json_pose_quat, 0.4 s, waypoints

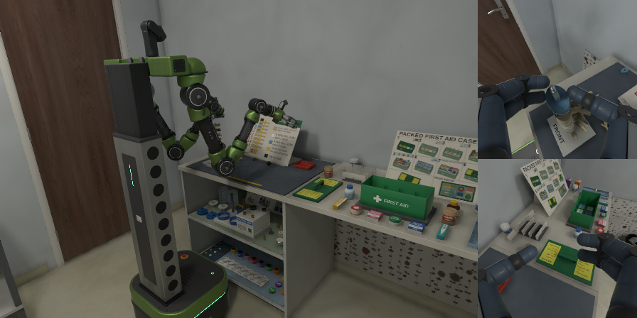R 508 -508 1128, 34 -82 -46, -89 -44 11, 49, tips 0 -34 130, 12 32 131, -12 32 131. L 478 113 1121, 35 81 -47, 84 -49 -23, 23, tips 0 21 130, 12 -18 130, -12 -21 131. Base. Camera -877 -1376 1507, 69 65 -32, 67 -74 -6
{"right": {"position": [0.508, -0.508, 1.128], "rotation": [0.313, 0.740, -0.429, 0.412], "gripper": 0.049, "thumb": [0.000, -0.034, 0.130], "index": [0.012, 0.032, 0.131], "middle": [-0.012, 0.032, 0.131]}, "left": {"position": [0.478, 0.113, 1.121], "rotation": [0.338, -0.772, -0.373, -0.388], "gripper": 0.023, "thumb": [0.000, 0.021, 0.130], "index": [0.012, -0.018, 0.130], "middle": [-0.012, -0.021, 0.131]}, "base": [0.000, 0.000, 0.000]}

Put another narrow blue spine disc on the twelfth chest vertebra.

{"right": {"middle": [-0.012, 0.032, 0.132]}, "left": {"position": [0.478, 0.112, 1.087], "gripper": 0.007, "thumb": [0.000, 0.019, 0.129], "middle": [-0.012, -0.016, 0.129]}}
